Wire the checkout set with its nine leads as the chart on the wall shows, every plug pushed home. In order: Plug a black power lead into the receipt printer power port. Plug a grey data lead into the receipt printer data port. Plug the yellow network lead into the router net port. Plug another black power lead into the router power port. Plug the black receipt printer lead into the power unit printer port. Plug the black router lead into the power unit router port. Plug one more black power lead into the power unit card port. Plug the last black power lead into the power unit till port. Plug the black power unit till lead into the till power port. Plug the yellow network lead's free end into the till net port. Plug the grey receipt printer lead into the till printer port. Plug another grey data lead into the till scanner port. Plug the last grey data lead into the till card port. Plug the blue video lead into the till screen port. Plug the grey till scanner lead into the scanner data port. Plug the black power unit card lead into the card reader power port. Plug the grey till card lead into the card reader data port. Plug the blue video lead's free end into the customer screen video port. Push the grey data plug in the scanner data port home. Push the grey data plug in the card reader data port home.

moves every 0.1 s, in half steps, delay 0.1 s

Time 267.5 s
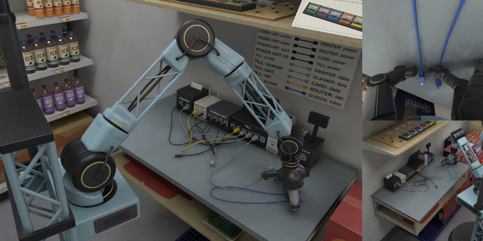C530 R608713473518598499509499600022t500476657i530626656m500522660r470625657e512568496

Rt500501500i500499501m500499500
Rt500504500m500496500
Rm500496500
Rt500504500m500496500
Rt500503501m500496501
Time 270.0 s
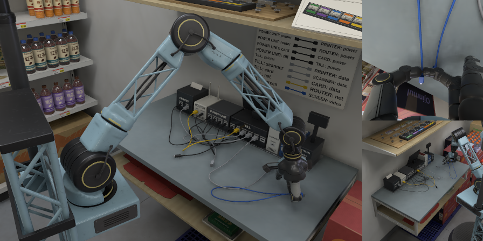C530 R608704473518598499509499600000t500486658i530607671m500509660r470600674e508564496

hold
hold
R497484509502500502500
R493472521509498505500
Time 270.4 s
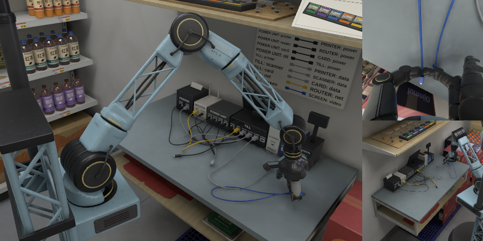C530 R608703473518598499510499600000t500486658i530607671m500509660r470599675e508564496

R485476547519492507500
R479488570530488511500t500506497m500490495r500499500e502484461
R475494585537488514500
R472496590539486514500t500507496m500489493r500499500
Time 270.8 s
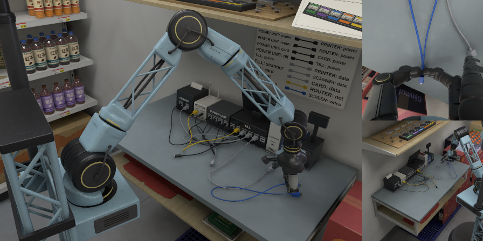C530 R604699486511598516504484599000t500486658i530607671m500509660r470597675e507560488

R472492590543486513500t500508496m500487492r500498501
R474490589545486515500t500509495m500485491e528506457
R476490589543486515500t500510494m500484490r500498501e533516466
R476494591543484513500t500511494m500482489e537522468
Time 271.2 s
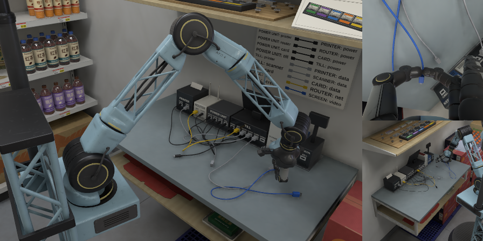C530 R599697503500591540498460591000t500487658i530608671m500509660r470596676e510560482

R474498589545484513500e544530469
R474500589545486513500e548538474
R474500591545486513500e547542478
R472496592545486513500e548544482
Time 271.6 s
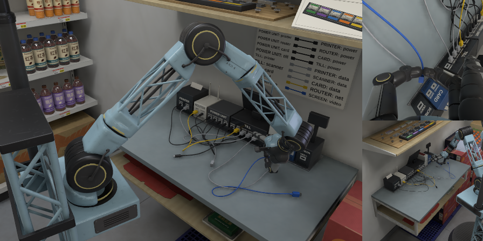C530 R593696523487575565494434575000t500487658i530608671m500509660r470595676e518565476

R468494592543488513500e544546487
R470494592541490514500e543548493
R479504586534492513500
R494518576526496510500
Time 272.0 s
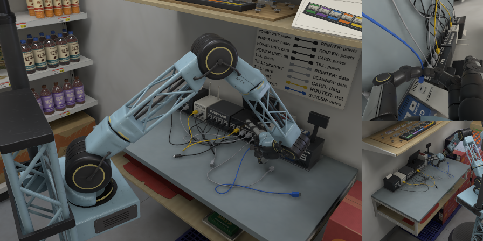C530 R587694543474551582495415552000t500487658i530608671m500509660r470595676e527574474

R505526556515498508500
R512524535509500505500
R508514515t500510494m500484490r500499500
R503506504t500506497m500489494r500498500
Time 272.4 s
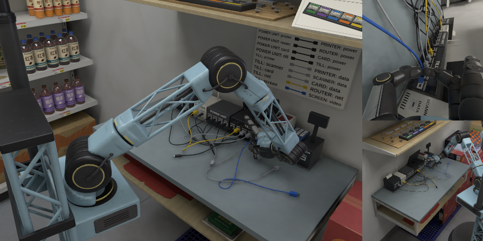C530 R587697555469539587499409541000t500487658i530608671m500509660r470595676e534584476

Rt500505497m500491495r500499500
hold
R502500500500500498500r500501500
R504502501500494498500
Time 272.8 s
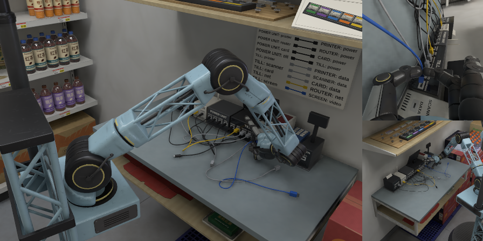C530 R588698556470539587499408540000t500487658i530608671m500509660r470594677e535585476

R508504501501490496500
R512506502501486496500
R515502504501482496500
R515504506501484496500
